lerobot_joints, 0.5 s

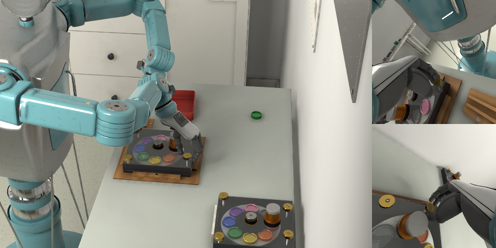R joints 95 13 -102 98 51 -95 118, 520 -48 62, 0 1 -100, 87 -49 0, 28, tips 15 25 125, 24 69 125, 6 68 125. L joints 98 40 -107 115 113 -51 -60, 351 78 58, 1 1 -100, 51 86 1, 16, tips 15 -30 124, 25 -62 126, 6 -61 125. Torso joints 269. Base. Camera 690 -1465 1150, -10 82 -57, 99 12 -1
{"right_j1.pos": 94.5, "right_j2.pos": 13.0, "right_j3.pos": -101.8, "right_j4.pos": 98.3, "right_j5.pos": 50.6, "right_j6.pos": -94.9, "right_j7.pos": 118.1, "right_grip.pos": 29, "right_thumb_x.pos": 14.9, "right_thumb_y.pos": 25.3, "right_thumb_z.pos": 124.6, "right_index_x.pos": 24.1, "right_index_y.pos": 68.6, "right_index_z.pos": 125.4, "right_middle_x.pos": 6.1, "right_middle_y.pos": 68.1, "right_middle_z.pos": 125.5, "left_j1.pos": 97.8, "left_j2.pos": 39.6, "left_j3.pos": -106.9, "left_j4.pos": 114.8, "left_j5.pos": 113.5, "left_j6.pos": -51.2, "left_j7.pos": -59.7, "left_grip.pos": 17, "left_thumb_x.pos": 14.9, "left_thumb_y.pos": -30.4, "left_thumb_z.pos": 124.4, "left_index_x.pos": 24.5, "left_index_y.pos": -61.8, "left_index_z.pos": 125.6, "left_middle_x.pos": 6.1, "left_middle_y.pos": -61.0, "left_middle_z.pos": 125.0, "t1.pos": 269.1, "forward.pos": 0.0, "left.pos": 0.0, "turn_left.pos": 0.0}

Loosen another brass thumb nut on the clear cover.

{"right_j1.pos": 92.3, "right_j2.pos": 0.3, "right_j3.pos": -98.5, "right_j4.pos": 75.4, "right_j5.pos": 64.7, "right_j6.pos": -110.9, "right_j7.pos": 144.6, "right_grip.pos": 30, "right_thumb_x.pos": 14.7, "right_thumb_y.pos": 25.4, "right_thumb_z.pos": 124.6, "right_index_x.pos": 23.7, "right_index_y.pos": 69.0, "right_index_z.pos": 125.2, "right_middle_x.pos": 6.1, "right_middle_y.pos": 68.1, "right_middle_z.pos": 125.5, "left_j1.pos": 96.7, "left_j2.pos": 48.6, "left_j3.pos": -109.0, "left_j4.pos": 133.6, "left_j5.pos": 62.9, "left_j6.pos": -40.8, "left_j7.pos": 17.9, "left_grip.pos": 15, "left_thumb_x.pos": 14.8, "left_thumb_y.pos": -31.0, "left_thumb_z.pos": 124.5, "left_index_x.pos": 24.7, "left_index_y.pos": -60.9, "left_index_z.pos": 125.5, "left_middle_x.pos": 6.3, "left_middle_y.pos": -60.1, "left_middle_z.pos": 125.0, "t1.pos": 268.5, "forward.pos": -0.1, "left.pos": 0.0, "turn_left.pos": 0.0}
